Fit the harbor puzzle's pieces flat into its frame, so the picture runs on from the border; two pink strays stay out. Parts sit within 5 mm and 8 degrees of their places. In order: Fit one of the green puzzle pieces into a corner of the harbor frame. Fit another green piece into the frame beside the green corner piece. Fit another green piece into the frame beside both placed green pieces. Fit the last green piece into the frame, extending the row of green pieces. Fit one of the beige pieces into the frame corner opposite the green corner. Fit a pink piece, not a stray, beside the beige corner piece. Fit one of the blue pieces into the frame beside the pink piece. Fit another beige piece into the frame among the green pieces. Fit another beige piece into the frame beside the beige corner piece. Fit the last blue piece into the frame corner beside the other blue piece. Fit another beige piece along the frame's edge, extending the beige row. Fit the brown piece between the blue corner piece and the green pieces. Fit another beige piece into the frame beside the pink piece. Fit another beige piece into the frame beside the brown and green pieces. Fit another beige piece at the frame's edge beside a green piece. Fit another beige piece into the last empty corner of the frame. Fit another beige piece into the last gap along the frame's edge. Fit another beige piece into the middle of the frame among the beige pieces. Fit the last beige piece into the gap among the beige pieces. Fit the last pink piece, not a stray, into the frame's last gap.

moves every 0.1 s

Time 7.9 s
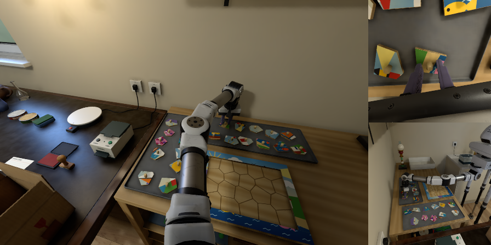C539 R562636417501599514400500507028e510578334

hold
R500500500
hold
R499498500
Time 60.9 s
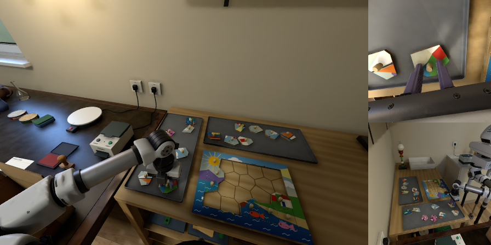C539 R486636322500600499599499483027e417577263

hold
hold
hold
R500499500
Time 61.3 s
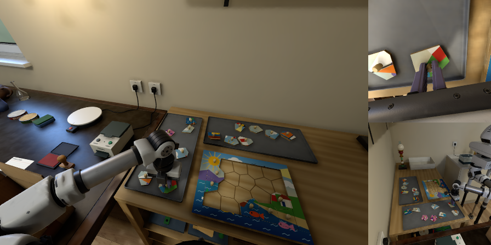C539 R486636322500600500599499483011e417577263

R500490500
R502480500
R510472499500502500500
R521471498500505500500
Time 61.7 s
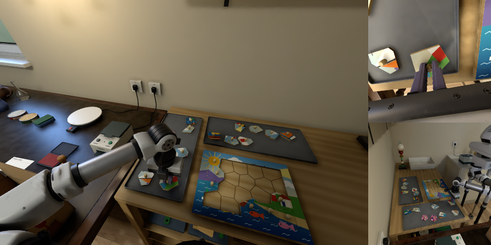C539 R488628322500600500598500481011e417574264

R537478497500509500500e511488534
R551488496500511500500e517493549
R563494494500514500500
R568496494500515500500
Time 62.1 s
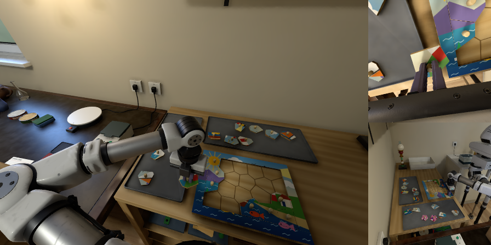C539 R509622320500600500594500465011e424569282

R570497493500516499500
R570498493500515499500
R570500493500515499500
R571502492500516500500e565496558
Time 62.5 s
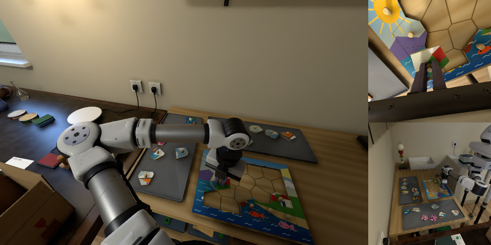C539 R537622317500600500584500446011e444564309

R571504492500516500500
R569505492500515499500
R561505493500513499500
R551506494500512499500
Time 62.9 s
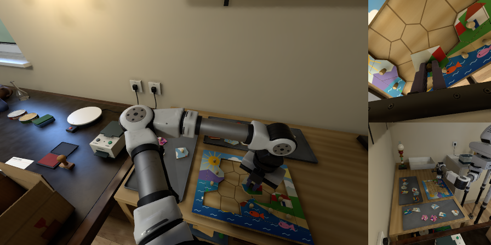C539 R563624314499600500572500430011e472563327

R536514496500508499500
R523520498500505499500
R511516499
R504507500500501500500
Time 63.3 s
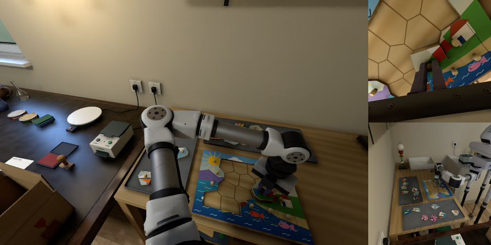C539 R572630313500600499567500426011e483566331

hold
hold
hold
R500507500
R500514500
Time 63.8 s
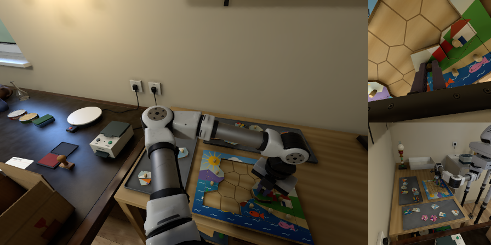C539 R572632313500600499567500425011e484567331

R500514499
R500507498
R500503498
R500501499
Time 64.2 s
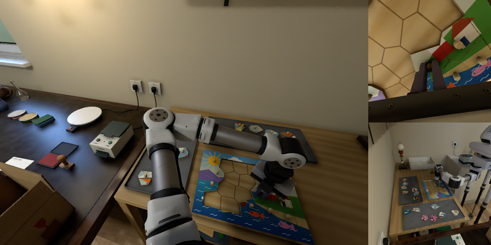C539 R572635312500600500567500426011e484568331

hold
hold
R500500500500500500516
hold
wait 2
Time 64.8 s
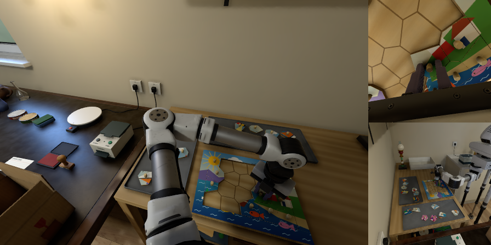C539 R572635312500600500567500426027e484568331

hold
hold
R500494500
R500483500
R500476505
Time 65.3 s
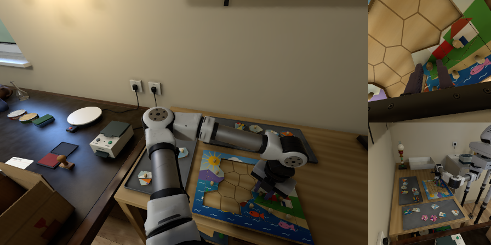C539 R572632312500600500567500425027e484567331

R499477515500501500500e494494498
R497483529500502500500
R495489544500503500500
R494492557500504500500
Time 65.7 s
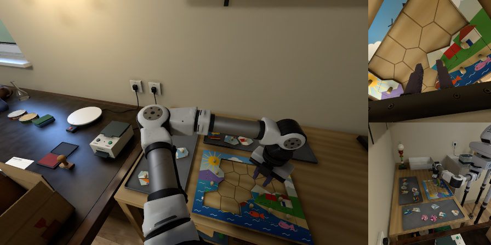C539 R571625323500600500565500424027e481565330

R493494565500504500500
R492496569500505500500
R492499570501505500500
R493501570501505500500
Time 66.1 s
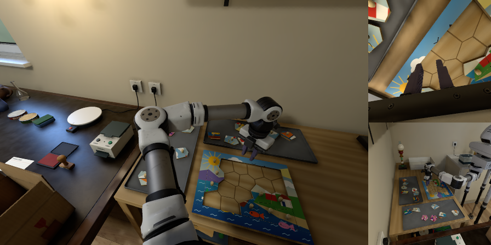C539 R568623350500600499560499420027e480566330

R493504570501505500500
R494505566501505500500
R495506557501504500500
R496506544501503500500
